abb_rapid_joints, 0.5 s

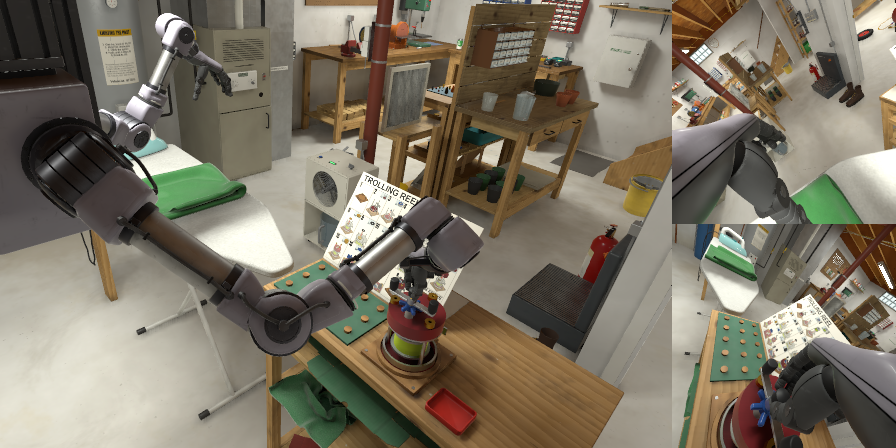R joints 33 44 81 74 -93 -51, 548 -470 217, 3 4 -100, 61 79 4, 15, tips 15 30 124, 22 60 125, 5 61 125, -12 43 56, -28 40 50. L joints 53 27 97 28 -112 3, 593 425 416, 0 0 -100, -100 0 0, 96, tips 15 12 123, 26 -105 124, 5 -106 125, -16 -106 122, -40 -102 103. Torso joints 804. Base. Camera -107 -871 805, 61 61 -51, 73 -68 7
T_ROB_R: MoveAbsJ [32.6,43.7,80.9,73.6,-92.6,-50.9], vmax, fine, tool0;
T_ROB_R: g_MoveTo 15.1;
T_ROB_R: Set_thumb [15.4,30.3,123.8];
T_ROB_R: Set_index [21.6,60.1,125.1];
T_ROB_R: Set_middle [5.0,60.8,124.9];
T_ROB_R: Set_ring [-11.8,42.7,55.7];
T_ROB_R: Set_little [-27.8,40.3,50.4];
T_ROB_L: MoveAbsJ [52.9,27.1,96.8,28.2,-111.9,3.3], vmax, fine, tool0;
T_ROB_L: g_MoveTo 96.0;
T_ROB_L: Set_thumb [15.0,12.0,123.1];
T_ROB_L: Set_index [25.9,-105.4,124.4];
T_ROB_L: Set_middle [5.0,-106.2,125.3];
T_ROB_L: Set_ring [-16.1,-106.4,121.7];
T_ROB_L: Set_little [-39.7,-102.0,103.2];
Set_torso [803.7];
Set_base [0.0,0.0,0.0];

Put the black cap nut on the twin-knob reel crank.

T_ROB_R: MoveAbsJ [32.6,43.3,79.9,73.6,-92.5,-51.6], vmax, fine, tool0;
T_ROB_R: g_MoveTo 0.0;
T_ROB_R: Set_thumb [15.3,45.4,119.8];
T_ROB_R: Set_index [21.6,52.9,123.0];
T_ROB_R: Set_middle [5.0,51.7,120.9];
T_ROB_R: Set_ring [-11.7,42.8,55.6];
T_ROB_R: Set_little [-27.4,39.5,50.9];
T_ROB_L: Set_thumb [15.0,11.9,123.1];
Set_base [0.0,-0.1,0.0];
